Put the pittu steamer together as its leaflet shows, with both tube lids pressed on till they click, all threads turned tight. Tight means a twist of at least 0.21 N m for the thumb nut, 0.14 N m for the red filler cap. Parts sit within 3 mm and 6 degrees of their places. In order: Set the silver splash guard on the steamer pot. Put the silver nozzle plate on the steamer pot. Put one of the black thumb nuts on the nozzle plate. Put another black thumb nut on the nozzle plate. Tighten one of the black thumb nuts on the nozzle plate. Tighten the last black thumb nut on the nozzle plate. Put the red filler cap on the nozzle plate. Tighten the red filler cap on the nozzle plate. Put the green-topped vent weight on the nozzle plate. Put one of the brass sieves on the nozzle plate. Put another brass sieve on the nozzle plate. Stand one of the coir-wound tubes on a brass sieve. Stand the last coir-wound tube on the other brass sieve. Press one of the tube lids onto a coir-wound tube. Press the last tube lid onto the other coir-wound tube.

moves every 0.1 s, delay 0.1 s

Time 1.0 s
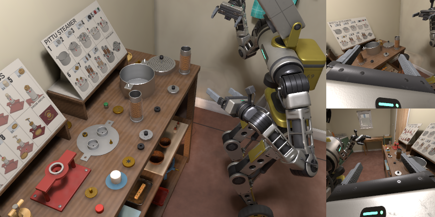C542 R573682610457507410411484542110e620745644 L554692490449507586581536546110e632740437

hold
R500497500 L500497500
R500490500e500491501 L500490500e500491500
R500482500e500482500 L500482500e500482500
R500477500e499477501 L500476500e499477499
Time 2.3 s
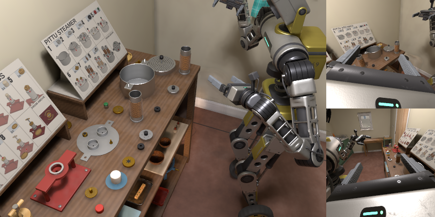C542 R573667609457507410410484542110e620730644 L554678490449507586581536546110e633725437

hold
B500500505
B500500519
B500500537
L500500499 B500500551
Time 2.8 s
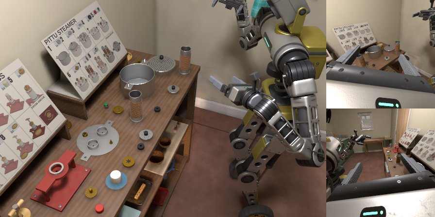C542 R572667608459507409410484540110e618730644 L555677488447507584580536548110e635725437

R500500499 L501500499 B500500555
B500500548
B500500533
B501500514
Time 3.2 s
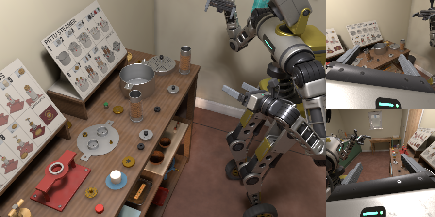C542 R563667598473507404405484525110e603730640 L564677476435507576572536559110e651725438

R500500501 L499500501 B510500502
B525500498
B540500499
B551500500
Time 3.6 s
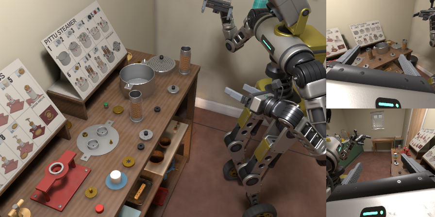C542 R558667595475507403404483523110e596730638 L562677474433507574571536561110e649725438

B555500501
B553500501
B546500501
B534500501
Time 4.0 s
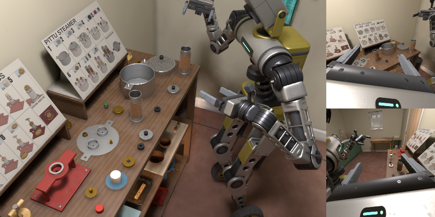C542 R535667591475507403404484523110e574730634 L539677469433507574571536561110e627725433

B518500500
B504500496
B498500486
B498500473
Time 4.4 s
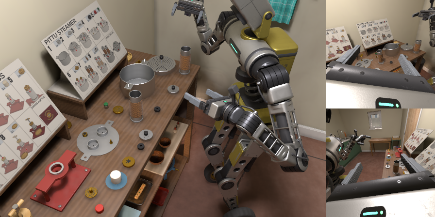C542 R525667589475507403404484523110e565730632 L530678467433507574571535561110e617725431

R499500501 B500500460
L498500501 B500500448
R501500501 B500500438
B501500431
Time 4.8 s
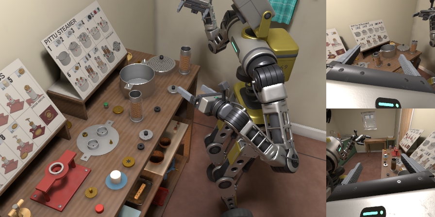C542 R533667597465507407407484534110e576730636 L523677476442507581577536553110e606725430

B501500427
B500500424
B500500425
B500500428
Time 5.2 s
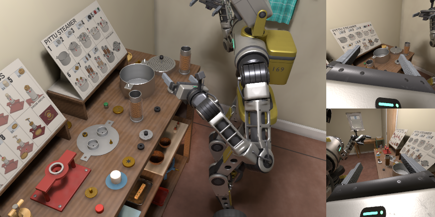C542 R547667610446507416417484553110e598730639 L512677494461507592587536535110e583725431

B500500434
B500500442
B500500452
B500500464
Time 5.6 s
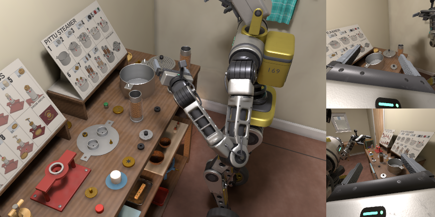C542 R563667619430507429429484568110e619730637 L505677513480507598592536517110e563725437

L500500499 B500500477
R499500499
L500500499
hold
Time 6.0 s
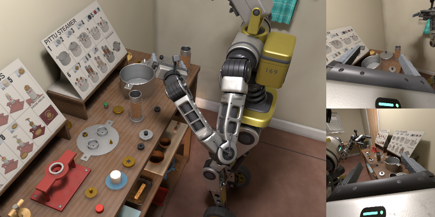C542 R570667622425507434434484574110e626730635 L504677520487507599593536510110e555725440

hold
hold
R496503500 L504503498499499500500
R491508500501500499500 L508507494498498499500
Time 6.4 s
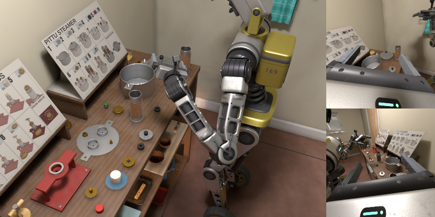C542 R569667622425507434434484573110e626730635 L504677519487507599593536510110e555725440

R484514500502501497500 L512515489495497498500
R478520501503502495500 L514522483493495497500
R470527501504503493500 L512531478490492496500
R464532501505504491500 L506538474488490495500
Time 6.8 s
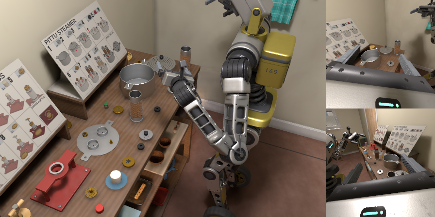C542 R561674622424513436434485574110e625731634 L509685513480515597593533513110e565727441

R460535502506504489500 L496539475487490493500
R459536503506505487460 L486537477487489492500
R458536503507506486460 L478534481487488492500
R459537503507506486460 L475531484487488492460
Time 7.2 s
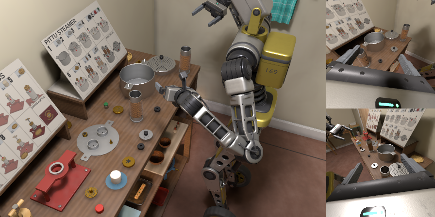C542 R544689622425531442437489577093e625730635 L506701503468535588593527523110e579726441

R459537504507507485478 L473527486488488492500
R459537504507507485500e482487519 L472524488488488491500
R460537504507507485500e475489516 L472522489488488491500
R460537503507507485500e470491512 L472520490489488491500
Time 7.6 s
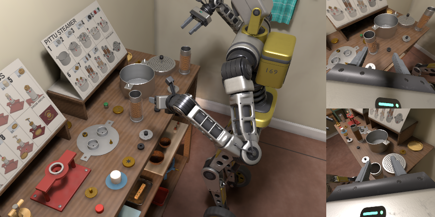C542 R527705623429552452441494581055e620725643 L495712497460555573592520535070e575721436

R461537503507507486500e466493508 L472519491490487491500
R462537503506507487500e464497502 L472518492490487490500
R463537503505507488500e465500497 L472517492490487490500
R466536502504506489500e467501493 L472516493490487490500
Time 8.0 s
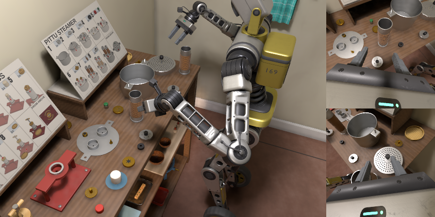C542 R510721624438570464448498586055e606722646 L483721494457571556586514549070e564714429

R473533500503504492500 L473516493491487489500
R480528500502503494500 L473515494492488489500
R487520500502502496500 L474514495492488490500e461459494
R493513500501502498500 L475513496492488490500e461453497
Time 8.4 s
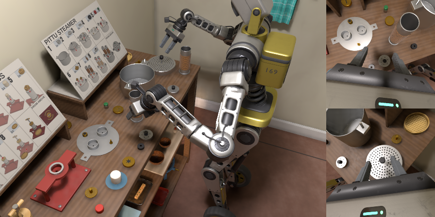C542 R500734624445578470453500588055e595723643 L471728491461584538578508562070e548701425

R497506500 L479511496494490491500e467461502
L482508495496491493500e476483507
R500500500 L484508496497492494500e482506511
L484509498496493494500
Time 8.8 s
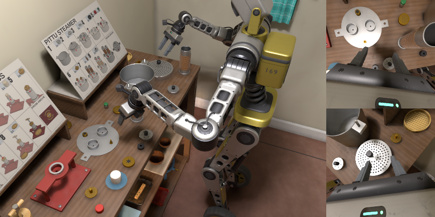C542 R498736624445579472454500589055e594724642 L462732489467591525568505573070e534687425

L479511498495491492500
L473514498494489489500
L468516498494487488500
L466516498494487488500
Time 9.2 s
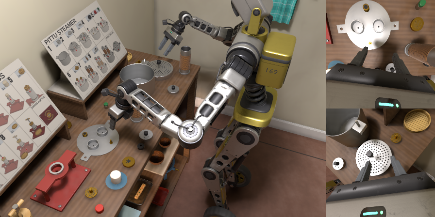C542 R498736624445579472454500589055e594723642 L452737487478597514557502582070e523698436

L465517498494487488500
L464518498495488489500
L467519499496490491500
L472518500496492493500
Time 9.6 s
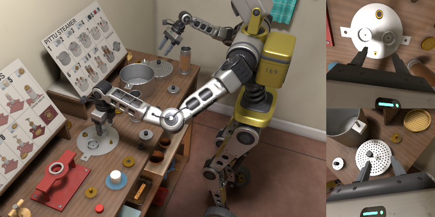C542 R498736624445579472454500589055e594723642 L437745487494600504541499591070e508701456

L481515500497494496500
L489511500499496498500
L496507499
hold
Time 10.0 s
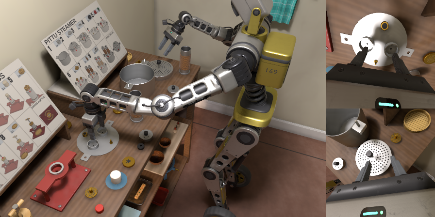C542 R498736624445579472454500589055e594723642 L430750487500600500534500594070e500697470

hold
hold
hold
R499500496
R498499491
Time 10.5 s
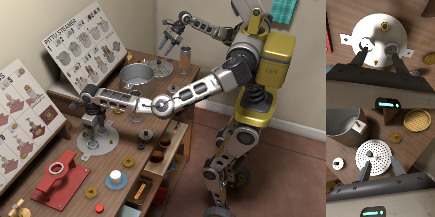C542 R498736624445579472454500589055e594723642 L430751487500600500534500594070e500697470

R496496485
R494494480
R493497477
R494500479
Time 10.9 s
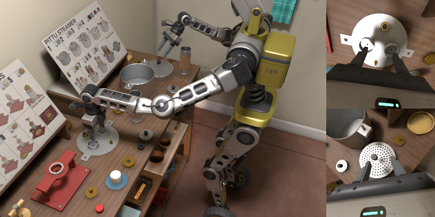C542 R497735619445579472454500589055e591724641 L430751487500600500534500594070e500697470

R495504486500499500500
R496506493
hold
hold
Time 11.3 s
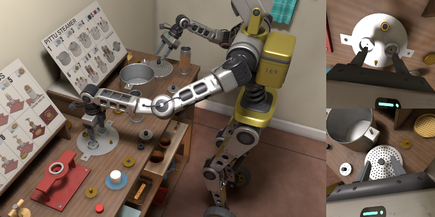C542 R494736612445579471453500588055e588725638 L430751486500600500534500594070e500697470

hold
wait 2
R499505499
R498510499
R497515498500501499500
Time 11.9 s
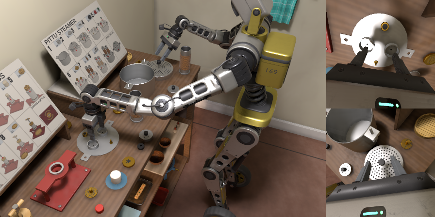C542 R494737612445579471453500588055e588725638 L430751487500600500534500594070e500697470

R496518498
R496516498
R497511498
R499505499
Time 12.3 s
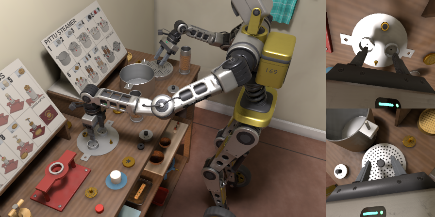C542 R493744611446579472454500589055e589727636 L430751487500600500534500594070e500697470

R500502500
hold
R500500500500500500460
R500500500500500500460
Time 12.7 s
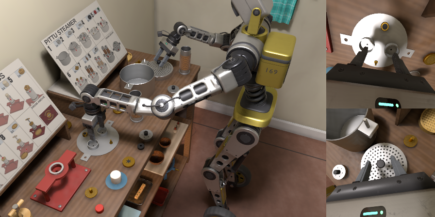C542 R492745611446579472454500589055e589727636 L430751487500600500534500594070e500697470

R500500500500500500460
hold
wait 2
R500495500e498501498
R500489500
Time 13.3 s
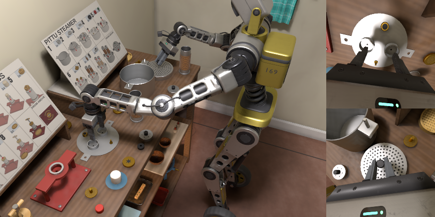C542 R492745611446579472454500589021e589727636 L430751487500600500534500594070e500697470

R499479502500501501500
R500473507500503501500
R501471518500507500500
R500473530500511500500
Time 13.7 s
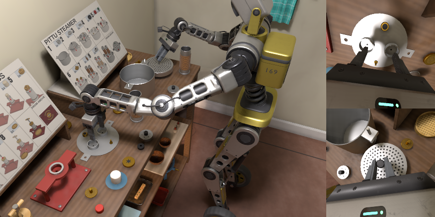C542 R492738612445579473456500590021e587726637 L430751487500600500534500594070e500698470

R497479541500514500500
R495486547500517500500e499492508
R492493545500517500500e498494504
R490497540501515500500e496495503
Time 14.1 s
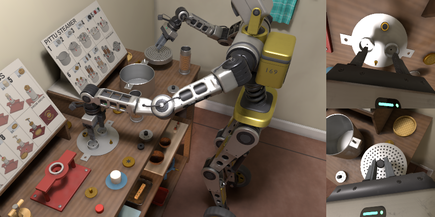C542 R491729628441579484475501597021e586721641 L430751487500600500534500594070e500697470

R490499531501512500500
R491497521500509500500
R495491510500507501500
R500484502501507501500
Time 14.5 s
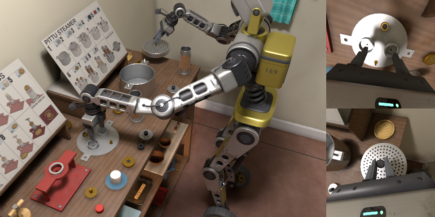C542 R487728642439579495493500600021e584719642 L430751487500600500534500594070e500698470

R504477497501507500500
R507475495500506500500
R506480499500505500500
R504486503500503500500
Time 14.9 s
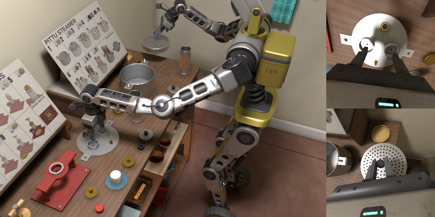C542 R488720642439579502503499600021e582717643 L430751487500600500534500594070e500697470

R501493503
hold
hold
hold
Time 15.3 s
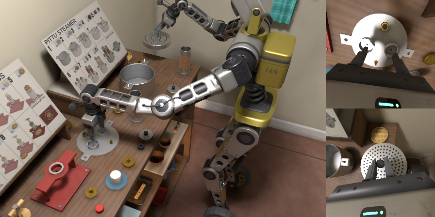C542 R489716643439579504505499600021e581716644 L430751487500600500534500594070e500697470

R504497496
R508494492
R514488485
R519483478e503498504
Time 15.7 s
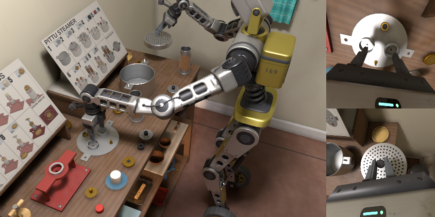C542 R491715640439579504505499600021e581716644 L430751487500600500534500594070e500697470

R523477470e505488512
R525473464500501500500e503478518
R524471459500503500500e495471518
R519472455499505500500e483467512
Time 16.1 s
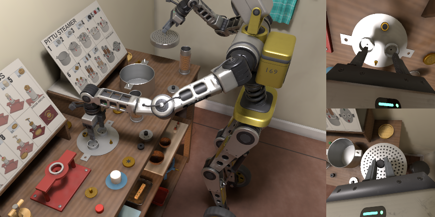C542 R501705627439579505507499600021e583711648 L430751487500600500534500594070e500697470

R509474452499510500500e467463502
R499478451499514499500e455461491
R487487451499516499500e450460480
R476496454500516500500e452460473
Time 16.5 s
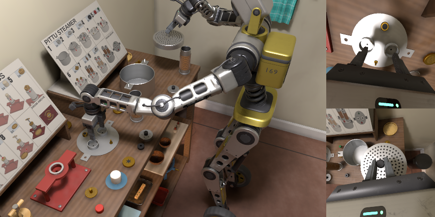C542 R504695607441579514523500597021e570696649 L430751487500600500534500594070e500697470

R467505458500512500500e460465472
R462511462499507500500e469470473
R459518467499503500500e476474475
R458522470500501501500e479480474 L500500500
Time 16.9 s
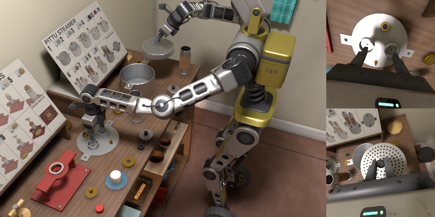C542 R490698589445580523538500592021e553681638 L430751486500600500534500594070e500697470

R458526474
R460527476
R466527481
R474525486
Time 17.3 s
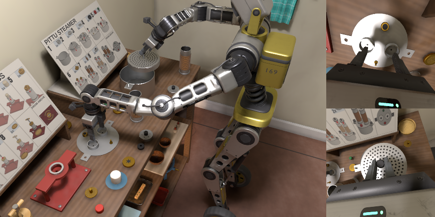C542 R473709578444580524539499592021e544678625 L430751486500600500534500594070e500698470

R483520492
R491514496
R496507499
hold
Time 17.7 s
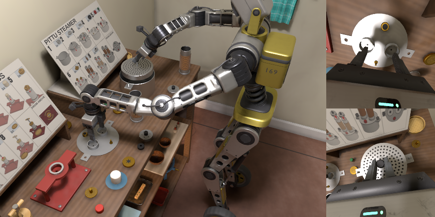C542 R466717575444579524539500592021e542681618 L430751486500600500534500594070e500698470

hold
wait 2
R500504499 L499504499
R500511498 L499508498
R500522498500500501500 L499514498499500499500
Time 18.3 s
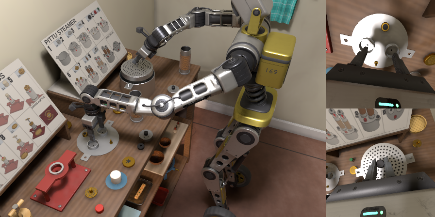C542 R466719575444579523538500592021e542682618 L430752486500600500534500594070e500698470

R500529500 L499518498
R500535501 L500516500
R500537500 L500511500500500501460
R501536499 L500506500500500501460
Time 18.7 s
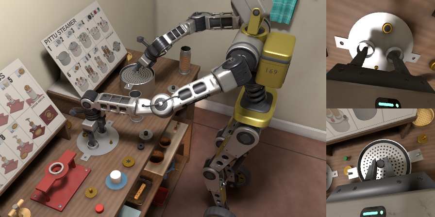C542 R466732575443579524539500592021e543688618 L430758486501600500534500594066e500698473

R501533499 L500502500500500500460
R500525500 L500501500500500500490
R500515500 L500501500500501500490
R500507500 L500501500500501500490
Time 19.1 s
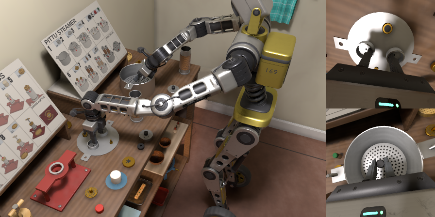C542 R466745575443579524539500592021e544695616 L429759486500600500534500594046e500699473

hold
L500501500500500500500
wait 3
R501504500500500499517 L500496500
L500489500
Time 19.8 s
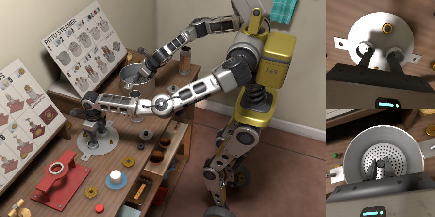C542 R466745575443579524538500592021e545695616 L430759486500600500534500594046e500699473

R501499499 L499476500500503500500
R503489498 L499465501500508500500
R506479497500498500500 L501458503500513500500
R509474496500497500500 L502457505500516500500
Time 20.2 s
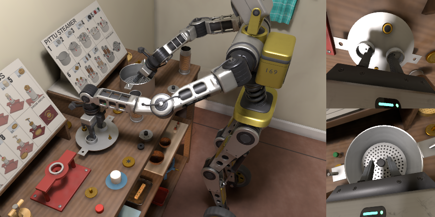C542 R467743574443579523538500592038e544695616 L430748486500600499542500591046e500697471

R513475489500493501500 L503460508500519500500
R518480481500488502500 L503464509500520500500
R521486476500485502500 L503467510500519500500
R523491473501483502520 L504469512501519500500e496491504
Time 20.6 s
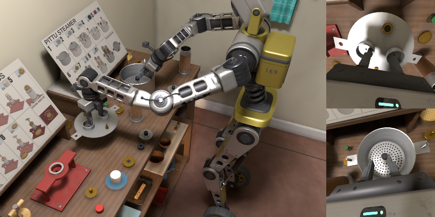C542 R473733568439578516525501597038e545691620 L431732489500600499565501576046e499691468

R523494473501482502500 L505471514501519500500
R522496474500482502500 L505474515500519500500
R522498475500481502500 L505476516500519500500
R521500475500481502500 L506478517500520500500e496487503
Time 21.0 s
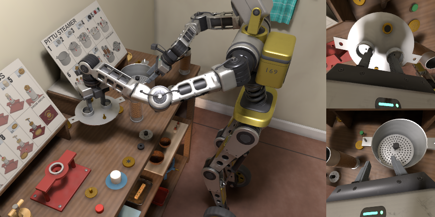C542 R483730557435576499499500600058e546690624 L433721495500600500584500554046e497687470

R520503474499482502500 L506480518500520500500e498485500
R519506474499482502500 L506481518500519500500e497483501
R518511474499481502500 L507483520500519500500e497482501
R515515475499481502500 L507485521500519500500e498481501
